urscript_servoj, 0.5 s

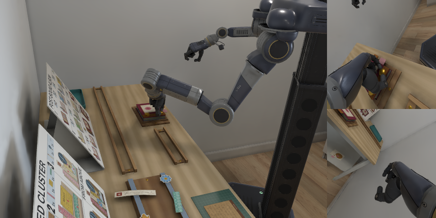R joints 105 75 -101 110 82 -33 -36, 437 -396 141, 33 -17 -93, 83 53 20, 20, tips 16 23 106, 17 72 107, 6 44 74, -10 40 66, -21 39 59. L joints 9 33 -12 72 44 -99 -79, 498 109 32, 1 0 -100, -1 100 0, 9, tips 19 -30 108, 19 -64 109, 7 -44 69, -10 -41 62, -22 -41 56. Torso joints 590. Base. Camera 235 1258 639, 19 -88 -44, -97 -23 4
servoj([1.8386, 1.3159, -1.7691, 1.9161, 1.4249, -0.5840, -0.6227]) # right
rq_move(202) # right
set_thumb([0.016, 0.023, 0.106]) # right
set_index([0.017, 0.072, 0.107]) # right
set_middle([0.006, 0.044, 0.074]) # right
set_ring([-0.010, 0.040, 0.066]) # right
set_little([-0.021, 0.039, 0.059]) # right
servoj([0.1657, 0.5688, -0.2116, 1.2602, 0.7724, -1.7294, -1.3837]) # left
rq_move(232) # left
set_thumb([0.019, -0.030, 0.108]) # left
set_index([0.019, -0.064, 0.109]) # left
set_middle([0.007, -0.044, 0.069]) # left
set_ring([-0.010, -0.041, 0.062]) # left
set_little([-0.022, -0.041, 0.056]) # left
set_torso([0.590])
set_base([0.000, 0.000, 0.0000])

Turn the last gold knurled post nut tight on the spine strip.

servoj([1.8451, 1.3171, -1.7692, 1.9230, 1.4247, -0.5839, -0.6226]) # right
rq_move(204) # right
set_index([0.016, 0.072, 0.107]) # right
set_little([-0.021, 0.039, 0.060]) # right
servoj([0.1673, 0.5644, -0.2130, 1.2672, 0.7713, -1.7341, -1.3863]) # left
rq_move(255) # left
set_thumb([0.015, -0.043, 0.102]) # left
set_index([0.023, -0.050, 0.103]) # left
set_middle([0.007, -0.045, 0.069]) # left
set_little([-0.021, -0.041, 0.055]) # left
set_base([0.000, 0.000, -0.0001])
